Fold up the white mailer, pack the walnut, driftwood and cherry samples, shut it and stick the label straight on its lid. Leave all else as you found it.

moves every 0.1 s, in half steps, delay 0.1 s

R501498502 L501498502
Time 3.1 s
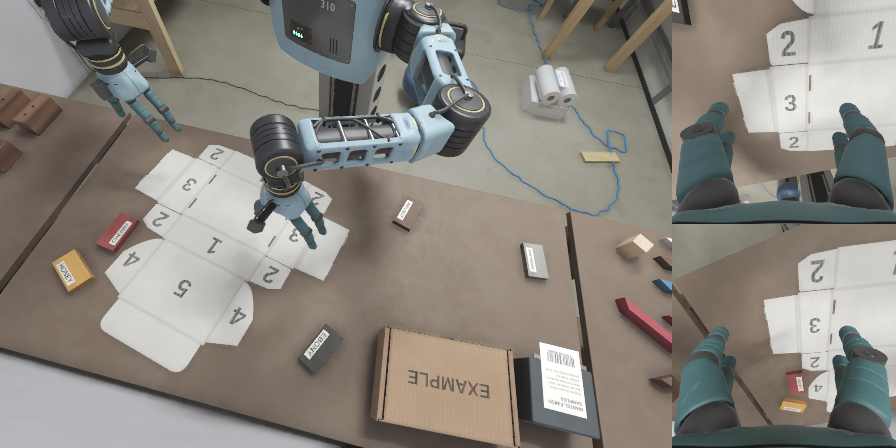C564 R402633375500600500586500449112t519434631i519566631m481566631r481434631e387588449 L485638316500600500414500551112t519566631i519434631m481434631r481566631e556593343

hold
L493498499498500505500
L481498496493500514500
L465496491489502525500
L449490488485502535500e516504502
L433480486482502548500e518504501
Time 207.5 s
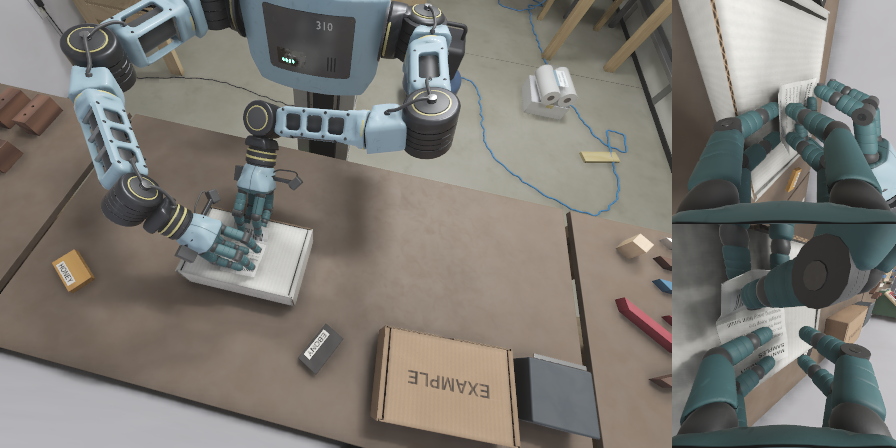C564 R463649299568571484569430484027t519480630i519523631m481524631r481481630e396600378 L464649317484567427485425435011t518513631i519485632m481486631r481513630e546596343

Rt500482503r500479503 Li500494499
Rr500479503 Li500496499
Rt500481503r500478503 Li500498499
Rr500478503 L504496505i500499499
Rt500481503r500477503 L507494515
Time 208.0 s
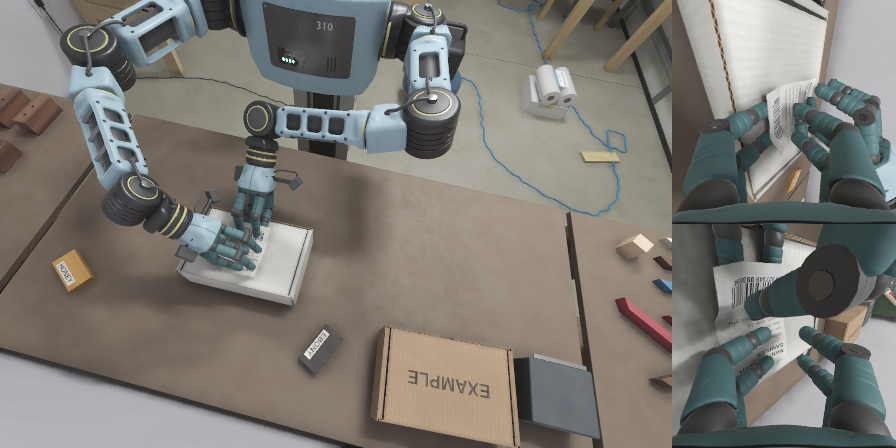C564 R463648299568571484569430484028t519479631i519523631m481524631r481480631e396600378 L464649317484567427485425435022t518517631i519479631m481481631r481516631e547596343

Rt500480503 L508490523i500501500
Rr500476502 L509488531i500504501m500501499
R503522501500498500500t499480502r500475502 L510484542503502501500
Rt499479502 L512480552504502500500m500501498
Rr500475502 L511476559506502499500i500502500m500502497
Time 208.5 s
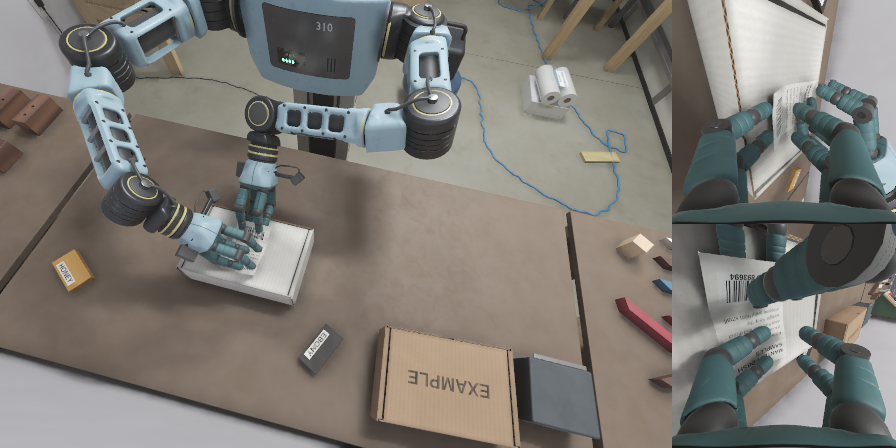C564 R464648300569571485569430484029t519478631i519523631m481524631r481479631e396599378 L466647321485566427486425435019t518517631i519482631m481481633r481516631e547595343

Rr500475502 L511474565508502499500
R501524497r500475502 L509478559
Rt499479502r500475502 L506490528m500501500
Rr500475502
hold
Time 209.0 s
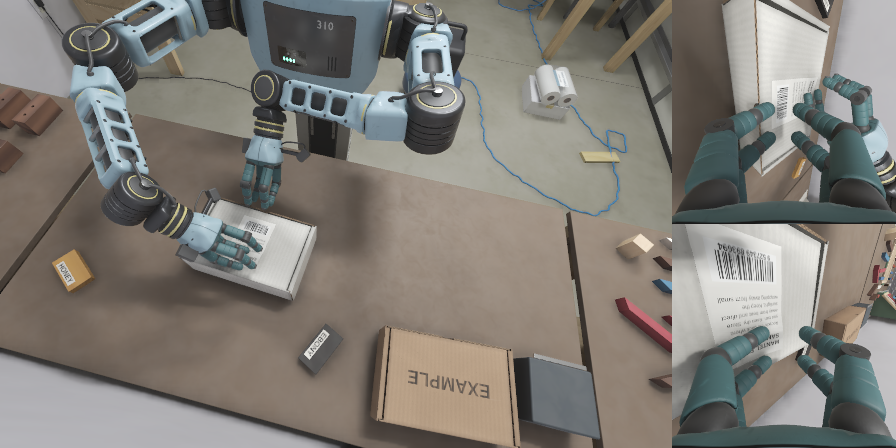C564 R464648299569571484569429485030t519477631i519523631m481524631r481478631e396600377 L468643331484569429485427433018t518517631i519483631m481483630r481516631e547594343

Rt498479502
Rr500474502
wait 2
L498502496
L498504495
Rr500474502
hold
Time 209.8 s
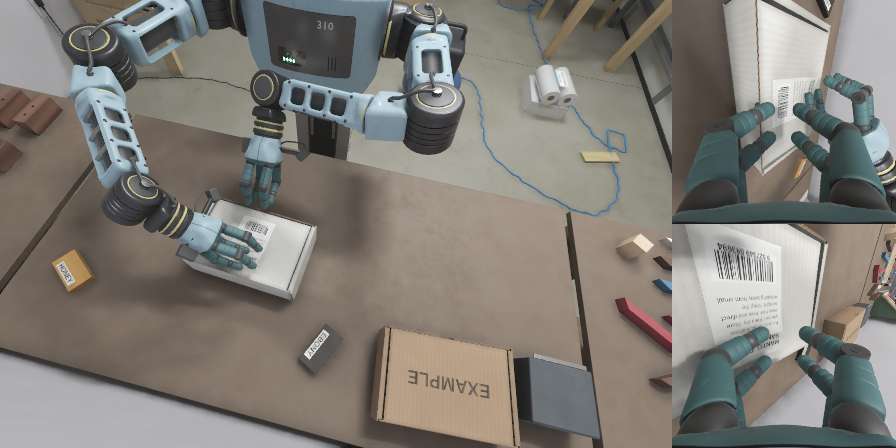C564 R464648299569571484569429485030t518477631i519523631m481524631r481478631e396600378 L467643331484569429485428433018t518517631i519483631m481483631r481516631e546594343

hold
R497510499 L519492498e522486499
R496494500r500473502 L546482499503502501500
R496482500 L590470501510506498500
R496476502 L627462505520508496500
R500482511501502508500t500489500r500482500 L648458498525508493500
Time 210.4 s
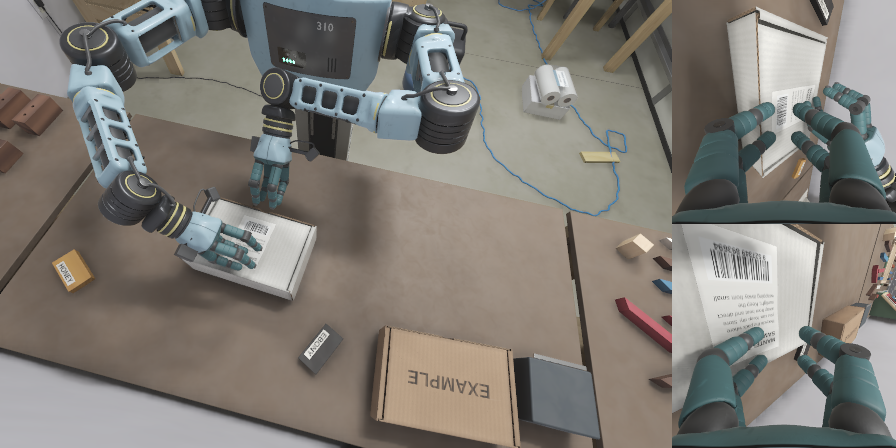C564 R464645299569571484569429484041t517466633i519523631m481524631r481467633e396598378 L477640330483571432483430431018t518517631i519483631m481483631r481516631e561591344

R506488517505506515500t501496500r500489500 L651458485529506491500e678488556
R511494524506508524500t501504500r500496500 L650462473531504491500e660490573
R512498527508510527500t501515499r500502499 L638464467531502491500
R510498522505508522500t501516498r500509499 L596476475
R503498512503504512500r500516498 L549486487512500497500
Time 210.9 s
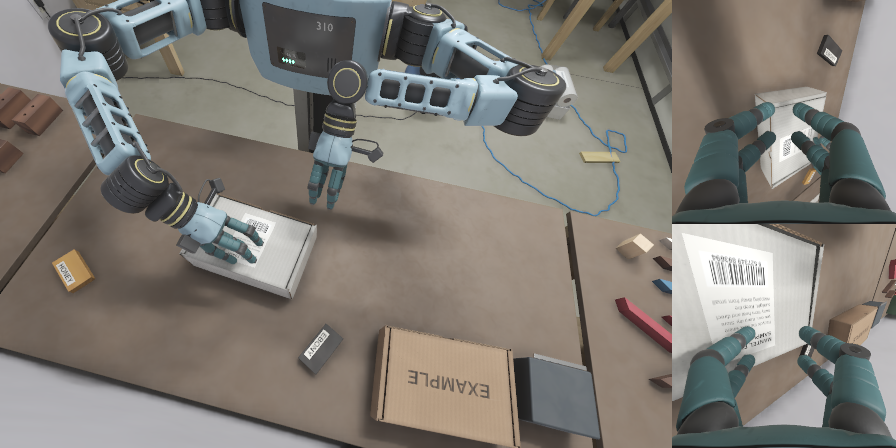C564 R465644303558580484577440478039t518468633i519523631m481524631r481459633e396590378 L508633326485585449477447418018t518517631i519483631m481483631r481516631e594589357

R500500504r500516498
Rt500502500
Rr500507499
hold
hold
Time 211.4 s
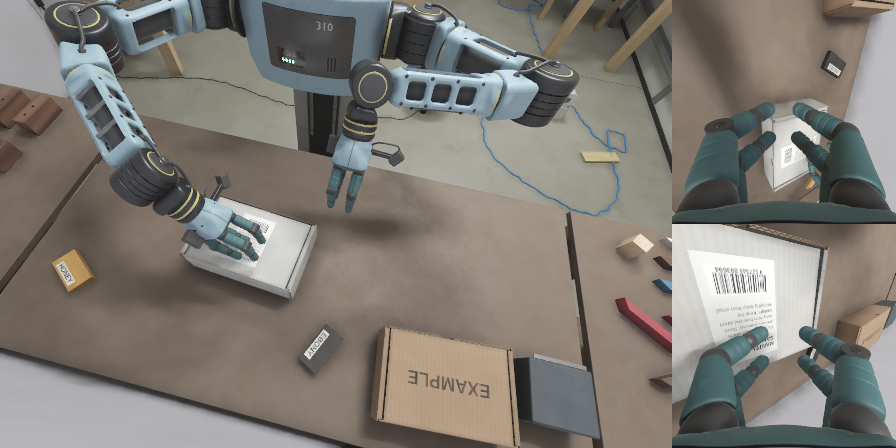C564 R465644303555582484579443477031t519477631i519523631m481524631r481476631e397590378 L511632325486587452476450417018t518517631i519483631m481483631r481516631e595589359

hold
L502498505
hold
hold
hold
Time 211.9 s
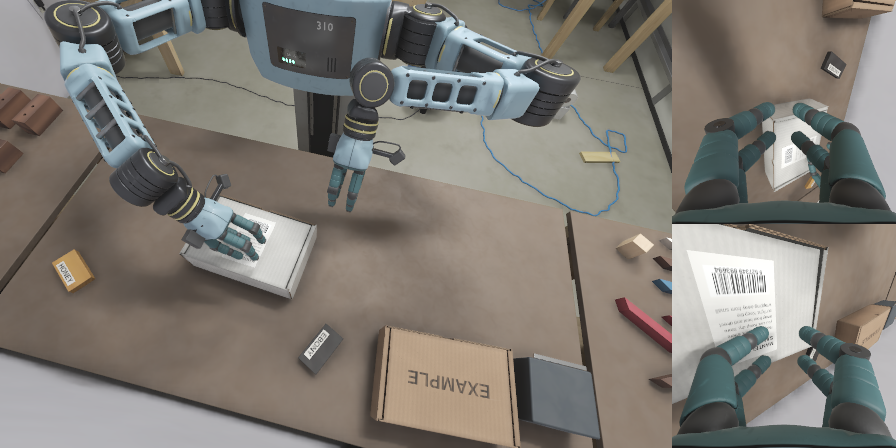C564 R465644303555582484579443477031t519477631i519523631m481524631r481477631e397590378 L512631326486587452476450417018t518517631i519483631m481483631r481516631e596589359

hold
R498506505500502500500
R497510508
R496514511500504500500
R497516512500504500500
R498516510
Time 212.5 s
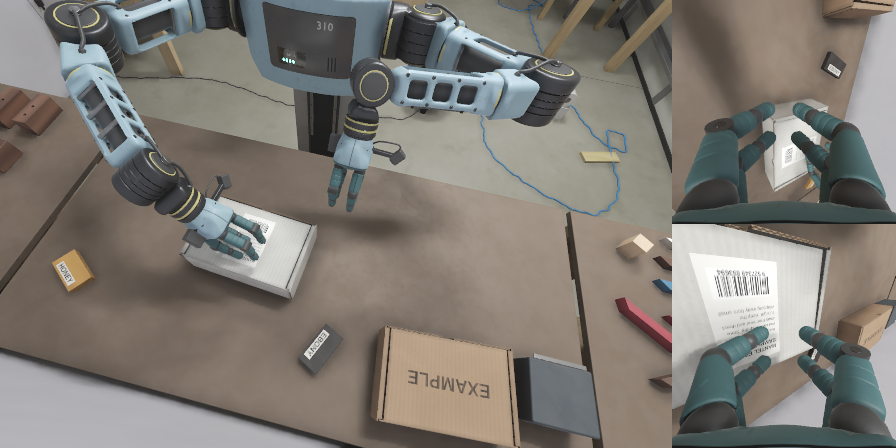C564 R465646304555582484578443476031t519477631i519523631m481524631r481477631e395590379 L512632326486587452476450417018t518517631i519483631m481483631r481516631e596589359

R498516505
R499518503
R501514502
R501494502
R501476506r500498501 L499500503
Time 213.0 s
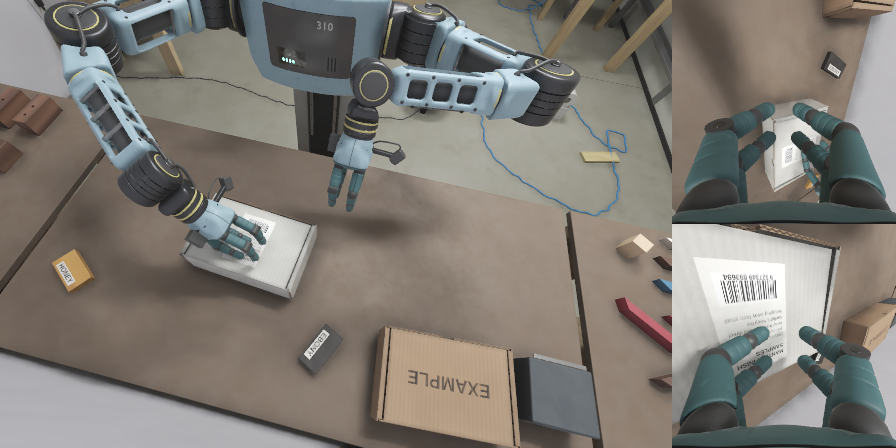C564 R464648305555582483578443475029t519478631i519523631m481524631r481479630e395591379 L512631326486587452476450417018t518517631i519483631m481483631r481516631e596589359

R506466524
R514468546
R521484567
R521498572
R515514554
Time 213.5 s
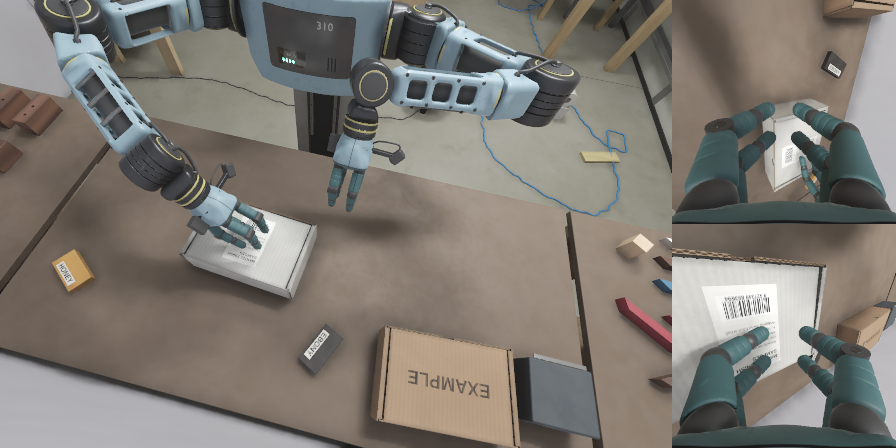C564 R467644312554582483578443475030t519477631i519523631m481524631r481477631e391587384 L512632326486587452476450417018t518517631i519483631m481483631r481516631e596589359

R509522529
R505524511
R502522505
R502518504
R501516502
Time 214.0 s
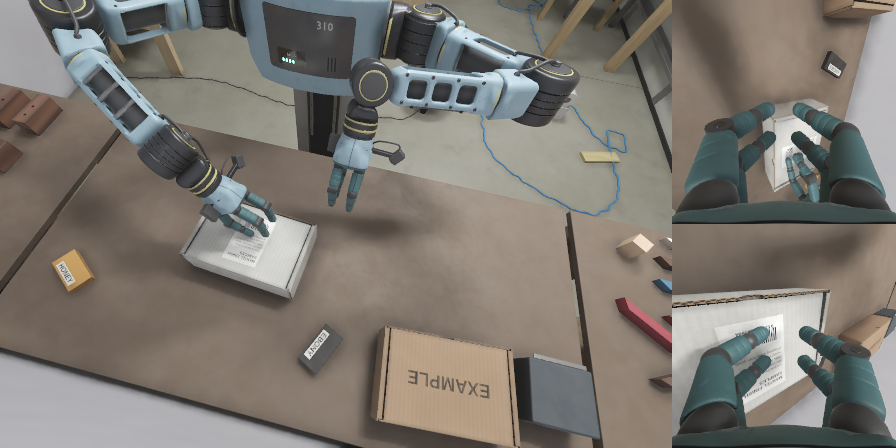C564 R468648317555582483578443475030t519477631i519523631m481524631r481477631e390588384 L512632326486587452476450417018t518517631i519483631m481483631r481516631e595589359

R501512502
Rr500498500
hold
Rr500496501
Rt500497501r500495502
Rt500496501r500494502
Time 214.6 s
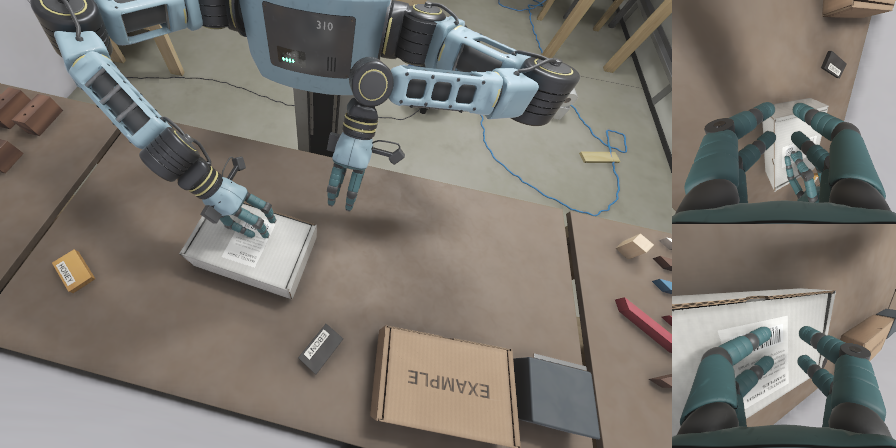C564 R468649318554582483578443475028t519479631i519523631m481524631r481480630e390588384 L512632326486587452476450417018t518517631i519483631m481483631r481516631e595589359

R503500501r500493502
R503492501t500495501
R503482501r500493502
R501474502r500493502
R491454504500500500500t499500500r500497501
R475432509500500504500t500502500r500502499
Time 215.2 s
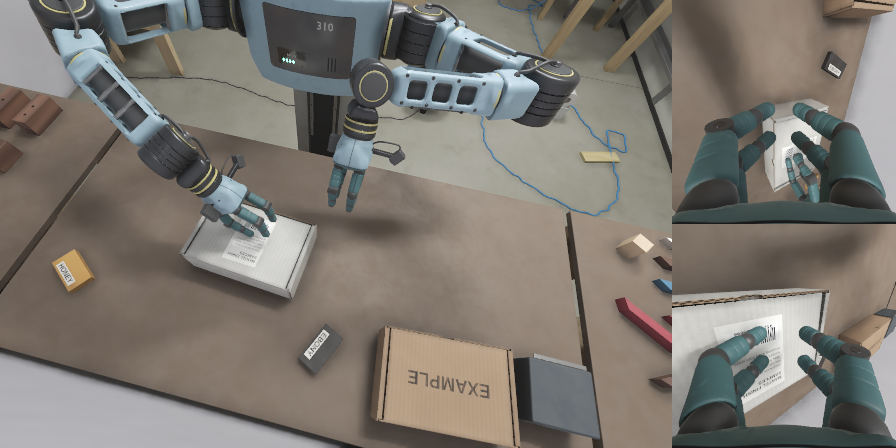C564 R468645317554582483578443475033t519475632i519523631m481524631r481473632e389587385 L512632326486587452476450417018t518517631i519483631m481483631r481516631e595589359

R453420512501500508500
R426424516503500512500r500503499
R408432519506500513500
R397438520507500515500
R393442521507500516500r500501500
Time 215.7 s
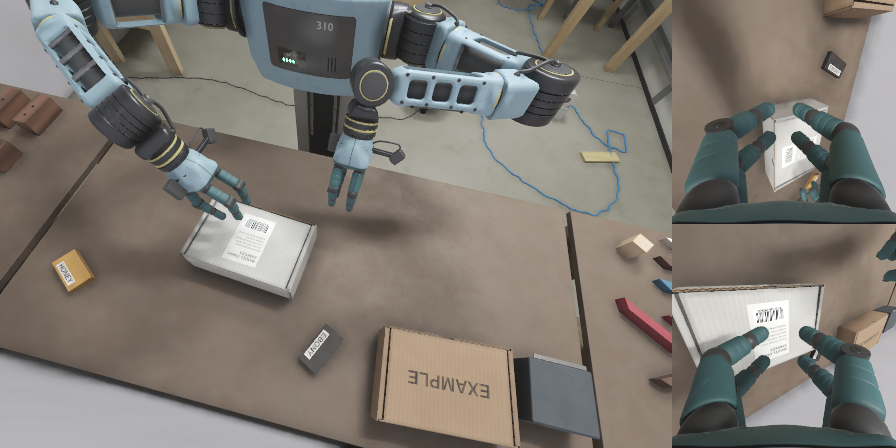C564 R453630320548586485582450474031t519477631i519523631m481524631r481476631e384581393 L512632326486587452476450417018t518517631i519483631m481483631r481516631e596589359

R393442521506500517500
R414452519505500515500
R447470513
hold
hold
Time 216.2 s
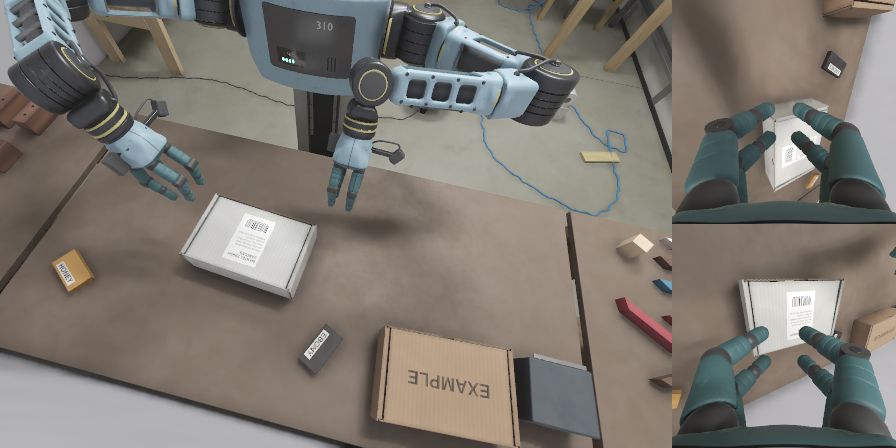C564 R437622324540591487586458473031t519477631i519523631m481524631r481477631e380579399 L512632326486587452476450417018t518517631i519483631m481483631r481516631e595589359

hold
hold
hold
hold
hold
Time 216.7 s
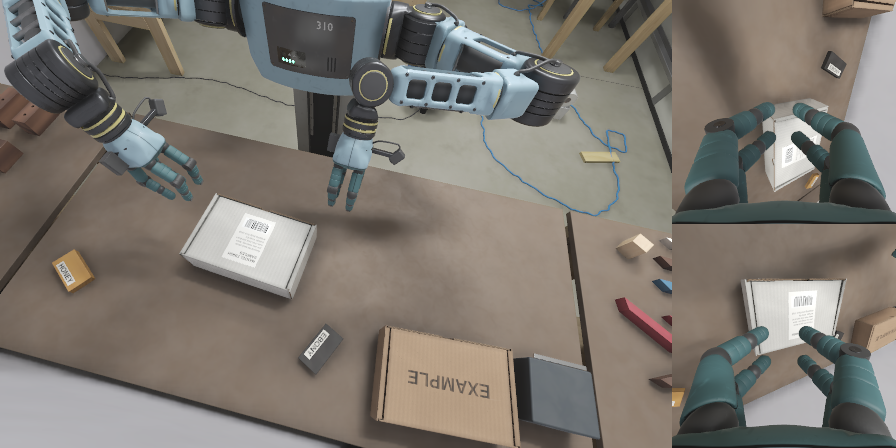C564 R437622323540591487586458472031t519477631i519523631m481524631r481477631e380579399 L512632326486587452476450417018t518517631i519483631m481483631r481516631e595589359

hold
hold
hold
hold
hold
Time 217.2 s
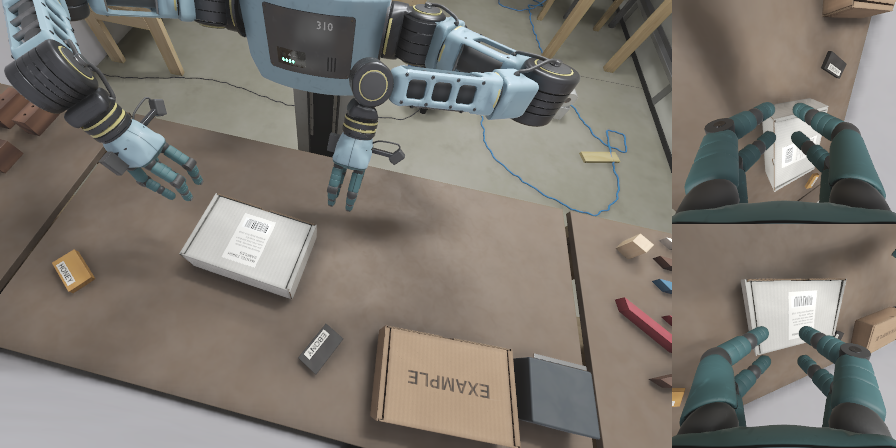C564 R437622323540591487586458472031t519477631i519523631m481524631r481477631e380579399 L512632326486587452476450417018t518517631i519483631m481483631r481516631e595589359

done
